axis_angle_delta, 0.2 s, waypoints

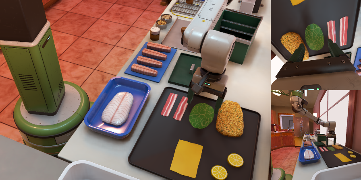R 641 -307 911, -1 1 -100, -94 35 1, 79. Base. Camera 497 -942 1559, -9 72 -69, 99 12 0

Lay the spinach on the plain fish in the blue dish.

position: 0.1 0.1 -0.4; rotation: -0.44 -0.90 0.04 0.2
base: 0.0 0.0 0.0
